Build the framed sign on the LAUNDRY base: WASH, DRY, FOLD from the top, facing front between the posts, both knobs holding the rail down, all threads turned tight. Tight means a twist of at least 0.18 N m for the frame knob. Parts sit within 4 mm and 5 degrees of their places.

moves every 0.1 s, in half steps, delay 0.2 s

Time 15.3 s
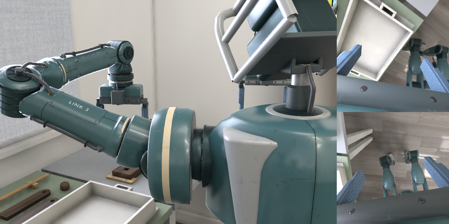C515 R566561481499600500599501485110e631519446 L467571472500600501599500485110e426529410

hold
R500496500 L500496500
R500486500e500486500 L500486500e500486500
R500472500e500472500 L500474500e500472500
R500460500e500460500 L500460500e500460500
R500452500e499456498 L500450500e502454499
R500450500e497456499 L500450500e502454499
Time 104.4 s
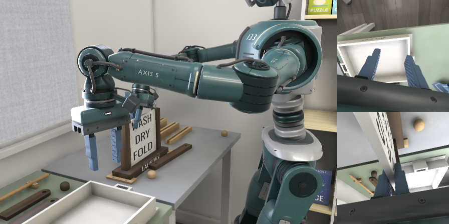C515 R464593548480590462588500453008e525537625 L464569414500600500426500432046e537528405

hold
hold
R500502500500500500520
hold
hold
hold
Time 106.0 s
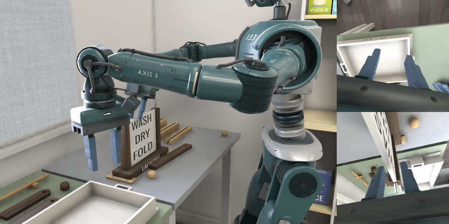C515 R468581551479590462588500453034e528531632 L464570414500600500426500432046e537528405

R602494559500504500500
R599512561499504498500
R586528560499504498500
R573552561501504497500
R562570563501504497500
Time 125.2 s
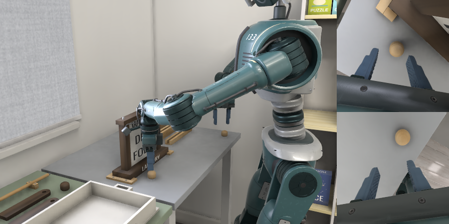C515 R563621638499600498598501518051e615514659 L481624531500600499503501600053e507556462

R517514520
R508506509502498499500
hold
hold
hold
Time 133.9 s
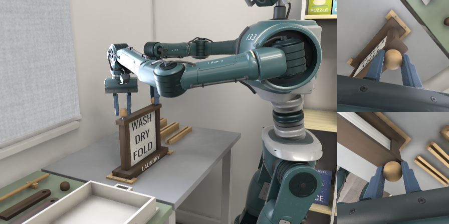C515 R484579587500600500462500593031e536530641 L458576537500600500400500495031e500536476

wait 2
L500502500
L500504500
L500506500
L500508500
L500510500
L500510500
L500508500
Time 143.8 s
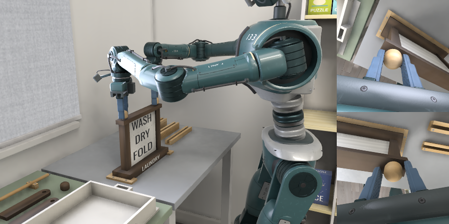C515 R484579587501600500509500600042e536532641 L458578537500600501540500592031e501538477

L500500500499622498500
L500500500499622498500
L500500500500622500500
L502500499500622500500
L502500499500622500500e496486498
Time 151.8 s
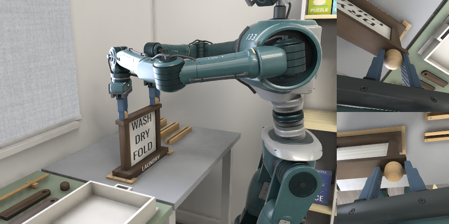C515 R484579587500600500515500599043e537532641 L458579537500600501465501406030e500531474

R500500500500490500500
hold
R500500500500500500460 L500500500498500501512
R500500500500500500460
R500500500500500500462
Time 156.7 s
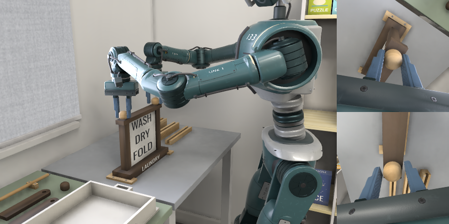C515 R484579587501600500400501504042e537540639 L458579537500600501407500537031e502543479

R498500501500384500500 L500500500500618500500
R500500500500382500500 L500500500500618500500
R500500500500382500500 L502500499500618500500
R500500500500382500500 L502500499500618500500
R500500500500382500500 L500500500499618498500
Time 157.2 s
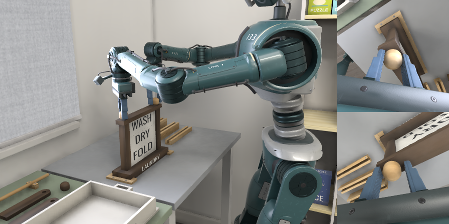C515 R484579587500600500447500415042e537537640 L458579537500600500487499599031e501539477

R500500500500382500500 L500500500499618498500e496482498
R500500500502382499500 L499500498499616498500
R500500500502382499500 L499500498500618500500
R500500500499384498500 L502500499500618500500
R500500500499384498500 L500500500500618500500
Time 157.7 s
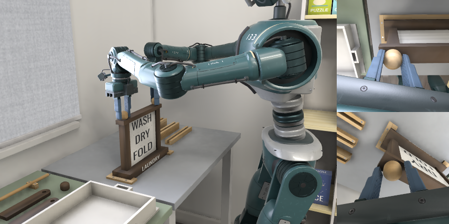C515 R484579587500600500549500413042e536535640 L458579537500600500580500559031e501536476

R500500500499382498500 L500500500499618498500
R500500500500382500500 L500500500499618498500e500486496
R500500500500382500500 L502500499500618500500
R500500500500382500500 L501500497499618498500
R500500500499382498500 L499500498499618498500
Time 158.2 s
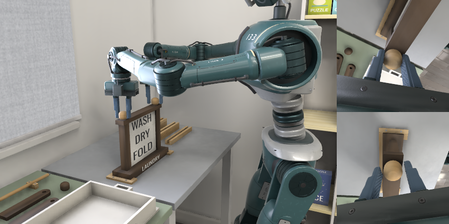C515 R484579587500600500600500501042e536534640 L458579537499600501591501458031e500534475

R500500500499382498500 L500500500499618498500
R500500500500384500500 L502500499500616500500e497490499
R500500500500382500500 L502500499500618500500
R500500500500382500500 L499500498500618500500
R500500500499394498500 L500500500498606501500
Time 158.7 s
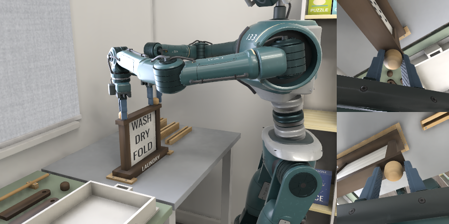C515 R484579587500600500548500588042e536533641 L458579537500600501507501400031e500532474

R500500500500434500500 L500500500498566501500
R500500500500476500500
hold
hold
hold
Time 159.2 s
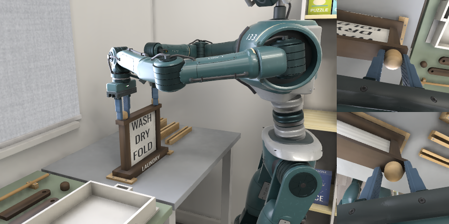C515 R484579587500600500488500599042e536532641 L458579537500600501448501414031e500532474

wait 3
R500502500500500500460 L499500498500500500512
R500502500500500500460
R500500500500500500460
hold
R500500500500510500500 L501500502498490501500
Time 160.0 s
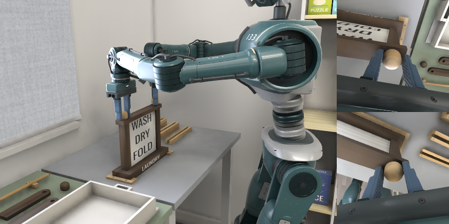C515 R484579587500600500488500599032e536532641 L458579537500600501448501414043e500532474

R500500500500552500500 L501500502498448501500e499496503
R500500500500594500500e500498500 L500500500500404500500
R500500500500614500500 L500500500500382500500
R500500500500616500500 L500502500500380500500
R500500500500618500500 L500500500500380500500
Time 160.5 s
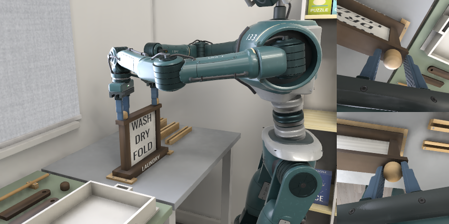C515 R484579587500600500533500594031e537532641 L458579537500600501492501400043e500532474

R500500500500618500500 L500500500500378500500
R500500500501618502500 L500500500500378500500e501506502
R499500498503618501500 L500500500500380500500
R499500498500618500500 L499500498500380500500
R500500500500616500500 L500500500500380500500
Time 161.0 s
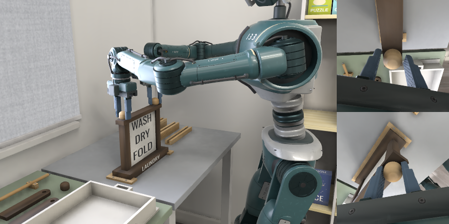C515 R484580587500600500599500516031e536534640 L458579537500600500585500448043e500534475

R500500500501616502500 L503500501500380500500e502506499
R500500500501618502500e500500500 L501500502500378500500
R500500500500618500500 L500500500500378500500
R500500500500618500500 L500500500500380500500
R500500500501618502500 L500500500500380500500
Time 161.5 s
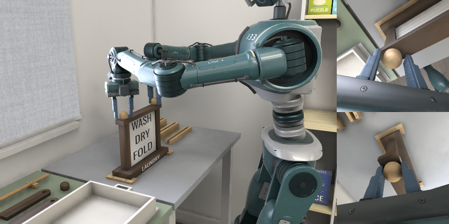C515 R484580587501600500562500422031e536535640 L458579537500600501585500552043e501536476

R500500500501618502500 L500502500500380500500
R500500500501618502500 L500500500500378500500e502510503
R500500500500618500500 L500500500500380500500
R500500500500618500500 L500500500500380500500
R500500500501616502500 L500500500500380500500
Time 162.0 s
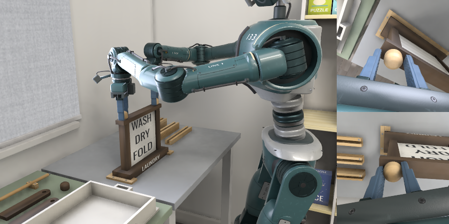C515 R484580587501600500461500408031e537538640 L458579537500600501492499600043e501540477

R500498500501616502500 L500500500500380500500e501508506
R500498500501618502500 L500500500500378500500
R498498501500618500500 L500500500500378500500
R498500501500608500500 L501500502498390501500
R500500500500566500500e501498502 L500500500498434501500
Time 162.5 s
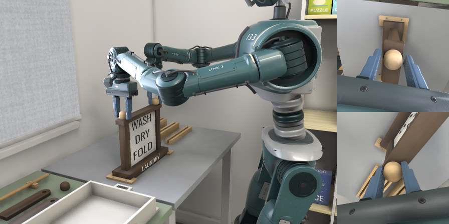C515 R484580587500600500401500489031e537540639 L458579537500600501408500539043e502543479

R500500500501524502500 L500500500500476500500
hold
hold
R500498500500500500511 L500500500500502500460
L500500500500500500460
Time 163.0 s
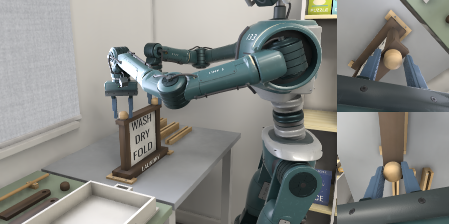C515 R484580587501600500404501529031e537540639 L458579537500600501400500499043e503544480

L500500500500500500464
hold
R500502500500490500500 L500500500500512500500
R500502500500450500500 L500500500500554500500
R500500500500410500500 L500500500500596500500e494482490
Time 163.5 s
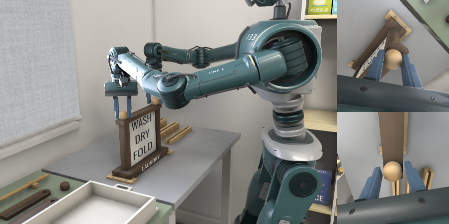C515 R484579587501600500404501528042e537540639 L458579537500600501400500500031e503544480

R500500500500392500500 L500500500500616500500
R500500500500388500500 L500500500500620500500
R500500500500388500500 L500500500500620500500
R500500500500388500500 L500500500500620500500
R500500500499390498500 L500500500500622500500
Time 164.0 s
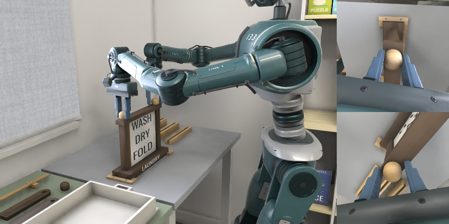C515 R484580587500600500415500448042e537538639 L458579537500600500438499578031e502541478

R500500500499390498500 L500500500499622498500
R500500500500388500500 L500500500499620498500e498482492
R500500500500388500500 L501500497499620498500
R500500500500388500500 L501500497502620499500
R500500500500388500500 L500500500500620500500
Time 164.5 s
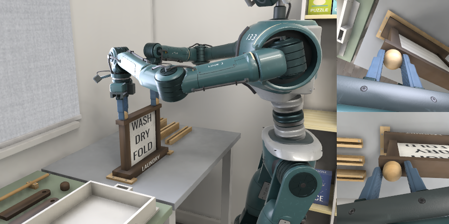C515 R484580587501600500499500400042e536536640 L458579537500600500541500591031e501537476

R500500500500388500500 L500500500500622500500
R500500500499388498500 L500500500499622498500
R500500500499388498500 L500500500499620498500e500486496
R500500500500388500500 L500500500500620500500
R500500500500390500500 L502500499500620500500
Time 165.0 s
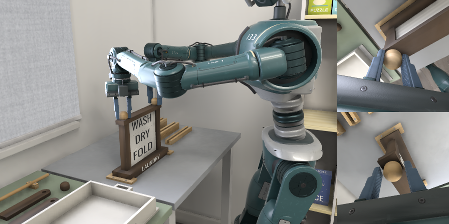C515 R484580587501600500585499447042e536534640 L458579537500600501600500505030e500535475

R500500500500390500500 L502500499499622498500
R500500500500388500500 L500500500499622498500
R500498500499388498500 L499500498499620498500e499486498
R500498500499388498500 L501500497499620498500
R500500500500388500500 L501500497499614498500
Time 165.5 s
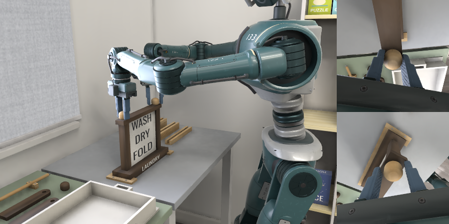C515 R484580587500600500590500544042e536533641 L458579537500600501550501413030e500533475

R500502500500388500500 L500500500498592501500
R500500500500388500500 L500500500498568501500
R500500500499390498500 L499500498500556500500
R500500500500400500500 L499500498500550500500
R500500500500438500500 L499500498500532500500
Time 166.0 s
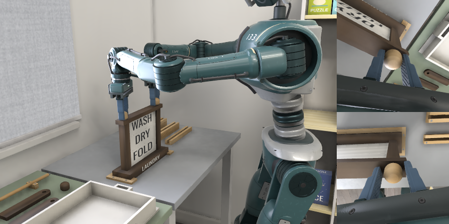C515 R484580587500600500510500600042e536532641 L458579537500600501470501405030e500532474

L500500500
R500500500502496499500
hold
R500500500500500500500
R500500500500500500460 L500500500500504500512
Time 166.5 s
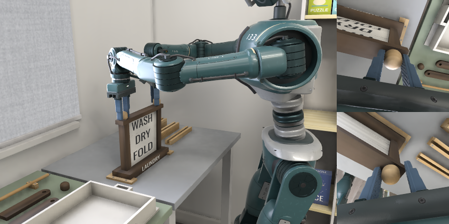C515 R484580587501600500472500596042e536532641 L458579537500600501455501411030e500532474

R500500500500500500460
R500500500500500500460
hold
R500500500
R500500500500500500465
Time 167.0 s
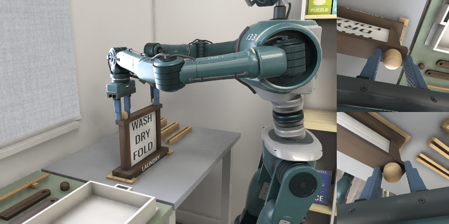C515 R484580587501600500472500596039e536532641 L458579537500600501453501412042e500532474

hold
hold
R500500500500512500500
R500500500500554500500
R500500500500596500500
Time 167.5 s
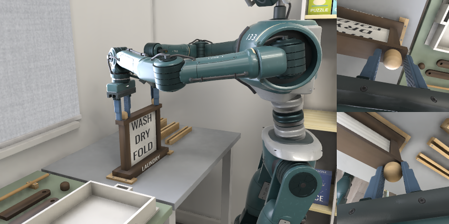C515 R484580587501600500475500597031e536532641 L458579537500600501453501412042e500532474

R499500498500616500500
R499500498501618502500
R500500500501618502500e501498502
R500500500499620503500
R500500500499620503500
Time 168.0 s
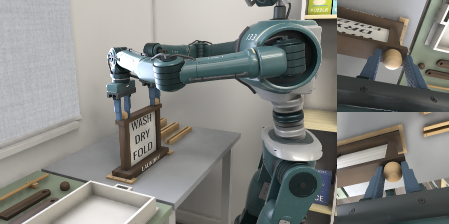C515 R484580587501600500566499575031e536533640 L458579537500600501453501412042e500532474

R497500499499620503500
R497500499501620502500
R499500498501620502500
R499500498501618502500
R498500501502618503500
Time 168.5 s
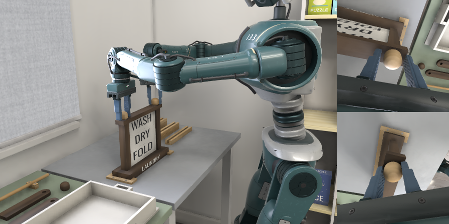C515 R484580587502600500597499476031e536534640 L458579537500600501453501412042e500532474

R498500501502620503500
R498500501502620503500
R498500501501620502500
R500500500501620502500
R500500500501620502500
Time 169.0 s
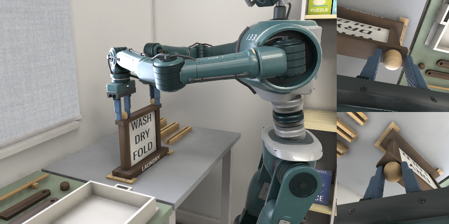C515 R484580587501600499524499403031e537536640 L458579537500600501453501412042e500532474

R500500500501620502500e499500498
R498500501501620502500
R498500501501620502500
R500500500500618500500
R500500500500614500500
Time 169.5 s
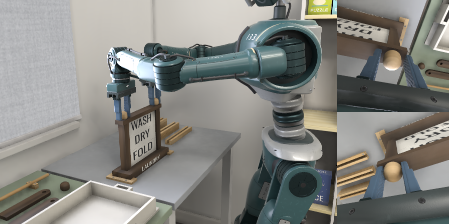C515 R484580587500600500425500434031e537538640 L458579537500600501453501412042e500532474

R500500500501590502500
R500500500501566502500
R498500501500556500500
R498500501500550500500
R500500500500532500500
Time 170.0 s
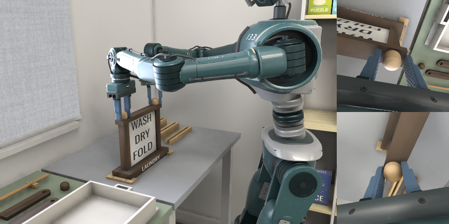C515 R484580587501600500400501503031e536540639 L458579537500600501453501412042e500532474

hold
hold
R500500500500504500500
R500500500498516501500
R500500500498530501500
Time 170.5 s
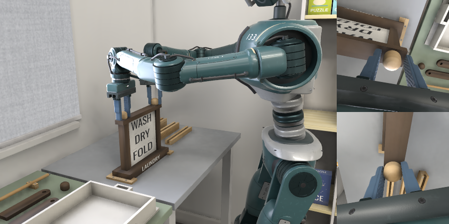C515 R484580587501600500402501518031e536540639 L458579537500600501453501412042e500532474

R500500500500536500500
R500500500501536502500
R500500500500526500500
hold
R498500501500506500500
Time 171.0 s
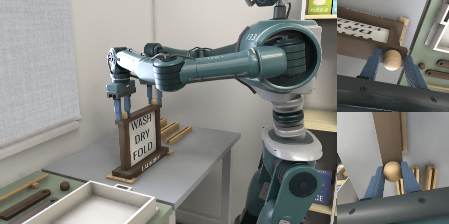C515 R484580587500600500409500541030e537541639 L458579537500600501453501412042e500532474

hold
R500500500500504500516 L500500500500500500504
hold
hold
hold
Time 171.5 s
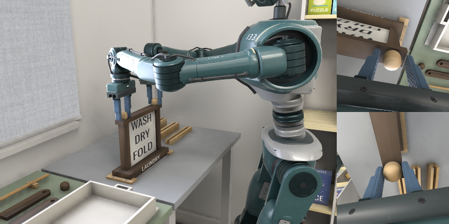C515 R484580587501600500410501543042e537541639 L458579537500600501453501412046e500532474

hold
R500494500 L500494500
R500484500500500500524 L500484500500500500524
R502468499 L502468499
R506454499e497466507 L504454495
R518442498e498444513 L512442485
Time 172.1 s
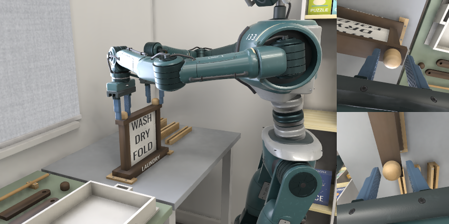C515 R484578587501600500410501544057e536539639 L458577537500600501453501412051e500530474

R531436497e507436519 L519436474e496468467
R549440496e516438523 L531438462e499472449
R555446494e523434526 L534446456e500470443
R548464494502498499500e527404521 L529464463e502470454
R531478497500500500500e530392514 L520478476e502476468
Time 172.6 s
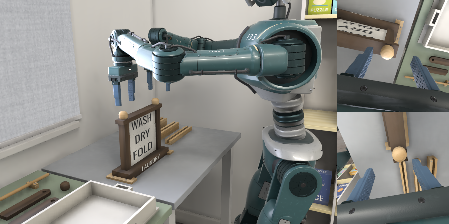C515 R492563586500600500410500543070e539524644 L463562531500600501453501412070e500523465

R524486501499502498500e529412508 L515486482
R522486501e522436501 L514486484
R522486498e522446501 L513486483
R521486499e521452499 L513486483e505486481
R516488499e518462498 L511488487e504484483
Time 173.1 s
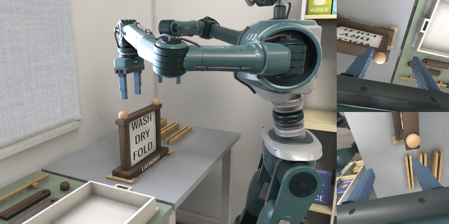C515 R500557586500600500410500544070e546502646 L468556525500600501453500412070e501519458

R509494499 L506494494
hold
hold
hold
hold
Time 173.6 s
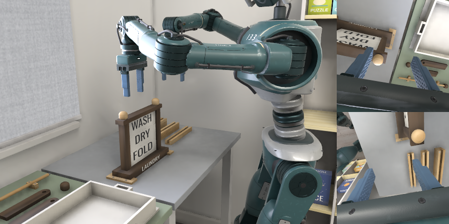C515 R503555585500600500410500543070e548497646 L470554522500600501453500412070e501517456

hold
hold
hold
hold
hold
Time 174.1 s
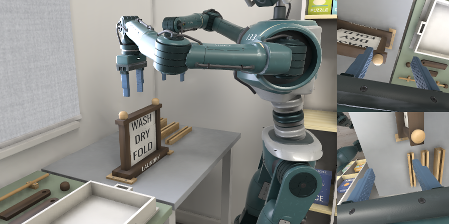C515 R503555585500600500410500543070e548498646 L470554522500600501453500412070e501517456

hold
hold
hold
hold
hold
